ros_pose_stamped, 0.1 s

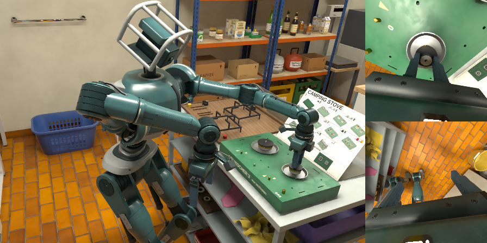R 389 -304 1036, 0 0 -100, 0 -100 0, 110. L 617 169 934, 0 0 -100, 30 95 0, 30. Base. Camera 653 -1040 1662, -37 81 -45, 90 44 4
right_pose: {position: {x: 0.3888, y: -0.3039, z: 1.0361}, orientation: {x: -1.000, y: 0.000, z: 0.000, w: 0.000}}
right_gripper: {position: 0.1100}
left_pose: {position: {x: 0.6167, y: 0.1689, z: 0.9344}, orientation: {x: -0.153, y: -0.988, z: -0.002, w: 0.001}}
left_gripper: {position: 0.0302}
base: {forward: 0.0000, left: 0.0000, turn_left: 0.000}

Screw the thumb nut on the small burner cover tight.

right_pose: {position: {x: 0.3888, y: -0.3040, z: 1.0361}, orientation: {x: -1.000, y: 0.000, z: 0.000, w: 0.000}}
left_pose: {position: {x: 0.6168, y: 0.1689, z: 0.9344}, orientation: {x: -0.151, y: -0.988, z: -0.002, w: 0.001}}
left_gripper: {position: 0.0340}
base: {forward: 0.0002, left: -0.0001, turn_left: 0.000}
